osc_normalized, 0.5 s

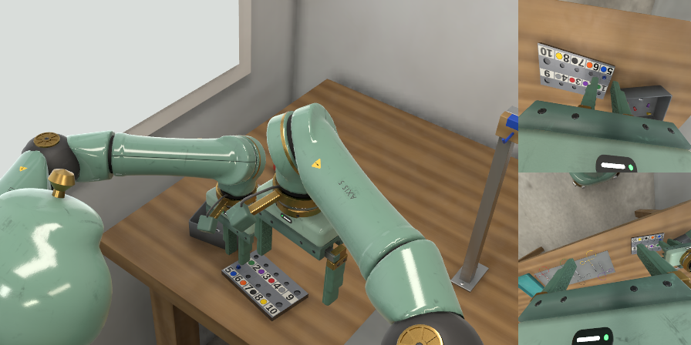R 475 -10 266, 0 0 -100, 0 100 0, 110. L 579 221 51, 0 0 -100, 0 100 0, 24. Camera -6 -429 950, 54 55 -63, 72 -69 1

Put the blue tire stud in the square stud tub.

[0.000, 0.000, 0.000, 0.000, 0.000, 0.000, -1.00, 0.011, -0.003, -0.129, 0.009, -0.017, 0.000, 0.57]
